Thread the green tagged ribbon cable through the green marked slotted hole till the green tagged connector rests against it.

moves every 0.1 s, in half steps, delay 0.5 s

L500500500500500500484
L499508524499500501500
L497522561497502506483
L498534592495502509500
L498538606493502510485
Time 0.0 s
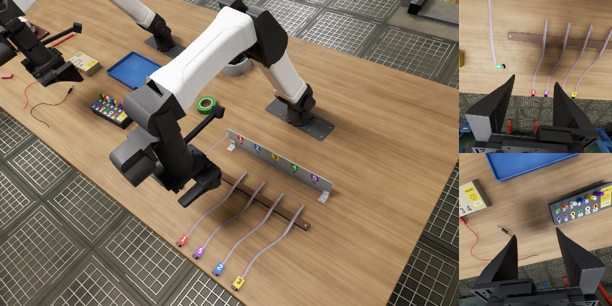C553 R357653448501600500573499431075 L464652347500600501573501431075

L498538609493500510500
L500542608493500510494
L500544608495500509500
L503544607493500507500
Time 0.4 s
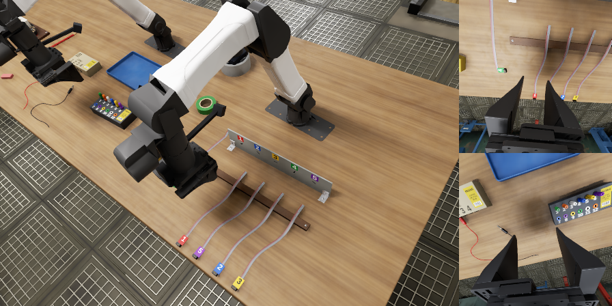C553 R357653448501600500573499431075 L464655353499600500572501431043

L502540602493500507500
L501538592493502507500
L502530571496500507500
L501524551497500506500
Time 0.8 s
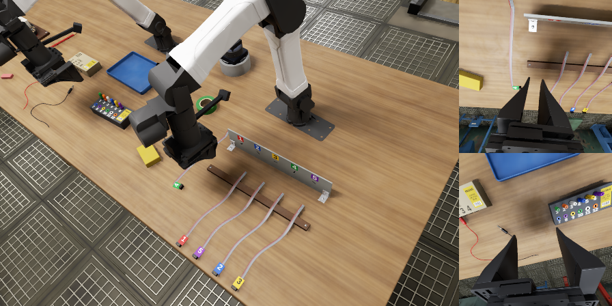C553 R357653448501600500573499431075 L463662371494600497572502430022

L504514531
hold
hold
hold
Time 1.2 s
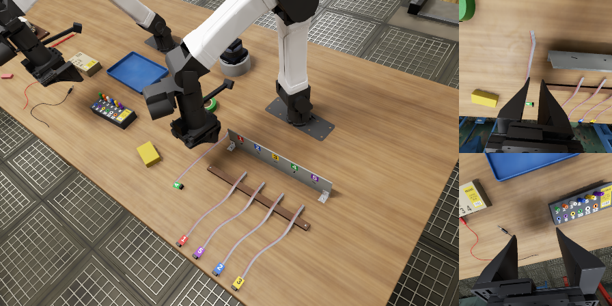C553 R357653448501600500573499431075 L463669389489599494571503430022

L500504500497500500497
L504526493498502496500
L510548487501502490500
L510554487501502487500
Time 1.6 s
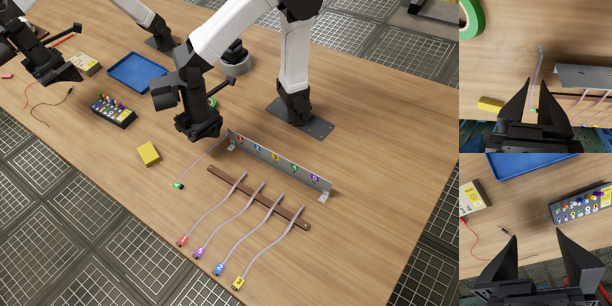C553 R357653448501600500573499431075 L463671393488599494571504430022

L507546490
L504536496
L504530498500500497497
L506524500500500497497
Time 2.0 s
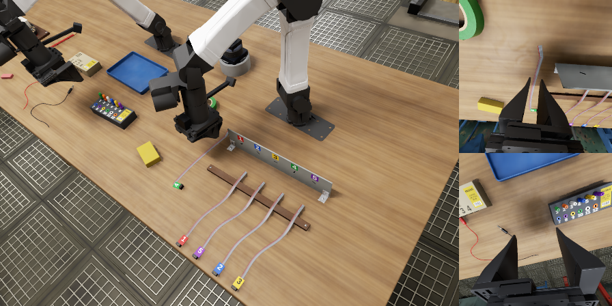C553 R357653448501600500573499431075 L463672392489599494570503429019

L504518498500500497497
L507518496498500496484
hold
L513516495497500494500
